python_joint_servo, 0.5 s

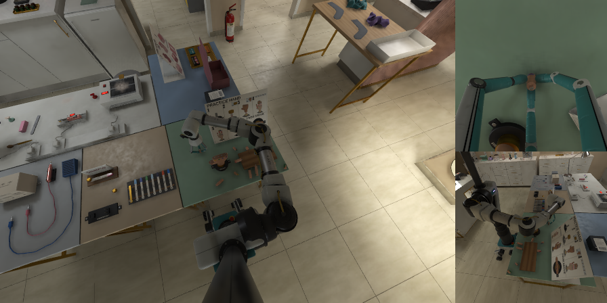R joints 87 20 -86 77 -98 89 -60, 585 14 29, -1 0 -100, 45 -89 0, 15, tips 0 -14 199, 13 7 200, -11 6 200. Torso joints 280. Base. Camera 117 -25 1001, 37 -13 -92, -34 -94 0
arm.servo_j([1.515, 0.340, -1.505, 1.338, -1.713, 1.556, -1.043])
arm.gripper.move(0.015)
arm.move_thumb(0.000, -0.014, 0.199)
arm.move_index(0.013, 0.007, 0.200)
arm.move_middle(-0.011, 0.006, 0.200)
torso.move(0.280)
base.move(0.000, 0.000, 0.000)

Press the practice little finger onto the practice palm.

arm.servo_j([1.553, 0.361, -1.493, 1.381, -1.690, 1.590, -1.118])
arm.gripper.move(0.000)
arm.move_thumb(0.000, 0.002, 0.193)
arm.move_index(-0.009, -0.005, 0.190)
arm.move_middle(0.011, -0.006, 0.190)
